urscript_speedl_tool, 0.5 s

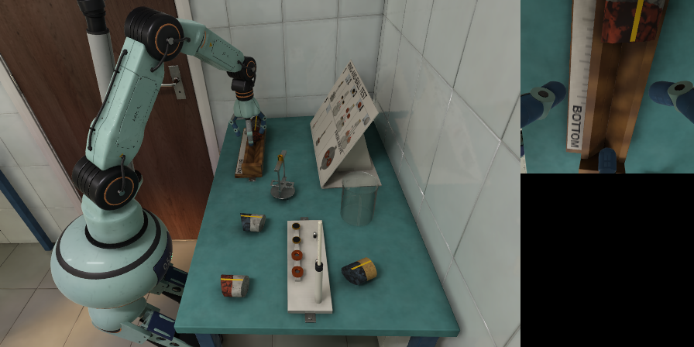R -95 633 1053, 0 100 0, 90 0 -43, 81, tips 0 -48 147, 42 25 146, -41 24 147. Base. Camera 1545, -6 61 79, 100 9 0

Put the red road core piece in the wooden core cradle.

speedl(in_tool([-0.237, 0.070, -0.001, 0.00, 0.00, -0.46]), a=5)
rq_move(111)
set_thumb([0.000, 0.000, 0.000])
set_index([0.000, 0.000, 0.000])
set_middle([0.000, 0.000, 0.000])
set_base([0.000, 0.000, 0.000])
